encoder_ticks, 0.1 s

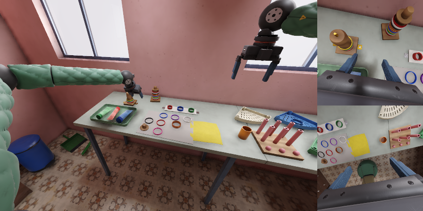R joints 121 49 -99 106 -67 98 -123, 712 -235 374, 0 0 -100, 0 -100 0, 110. L joints 111 58 -118 103 76 -55 -134, 874 381 118, 50 -4 -87, -8 -100 0, 72. Torso joints 563. Base. Camera 149 23 543, 81 21 -55, 25 -97 0
3421,2608,919,3252,1283,3164,644,110,3306,2710,706,3222,2916,1427,527,72,563,0,0,2048

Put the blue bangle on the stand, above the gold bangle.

3423,2608,920,3253,1283,3165,645,110,3305,2671,707,3265,2887,1417,601,72,563,0,0,2048
